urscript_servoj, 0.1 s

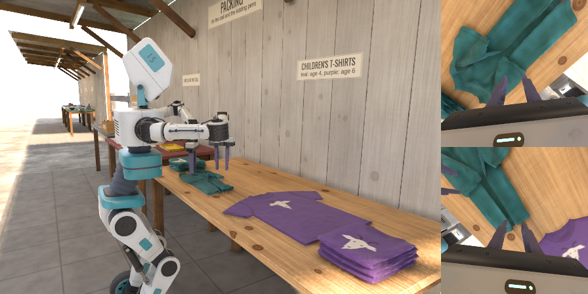R joints 93 47 -85 111 -86 95 15, 422 -191 124, 0 0 -100, 76 -65 0, 40. L joints 104 14 -105 113 -81 73 61, 332 3 74, -1 -1 -100, -57 -82 2, 39. Torso joints 297. Base. Camera -250 -1566 506, 43 89 -18, 90 -43 0
servoj([1.6153, 0.8125, -1.4886, 1.9375, -1.4983, 1.6644, 0.2616]) # right
rq_move(175) # right
servoj([1.8155, 0.2433, -1.8298, 1.9755, -1.4116, 1.2823, 1.0728]) # left
rq_move(176) # left
set_torso([0.297])
set_base([0.000, 0.000, 0.0000])

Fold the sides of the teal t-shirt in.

servoj([1.6092, 0.8327, -1.4904, 1.8822, -1.5138, 1.6717, 0.1064]) # right
servoj([1.7884, 0.2047, -1.8406, 1.9755, -1.4451, 1.2592, 1.0559]) # left
set_base([0.000, 0.000, 0.0004])
